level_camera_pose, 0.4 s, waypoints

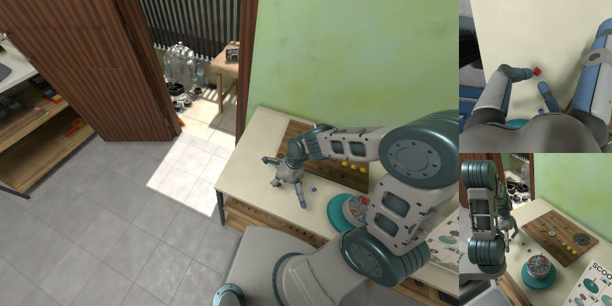R 226 694 320, 0 100 0, 87 0 50, 20, tips 0 -20 158, 124 0 138, 0 19 158, -124 0 138. Base. Camera 1542, 0 83 56, 100 0 0
R556673330500600500587500550020t500500500i500500500m500500500r500500500 B500500500

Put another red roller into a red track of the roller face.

R556676330500600500586500550026t500497500m500503500r501500501
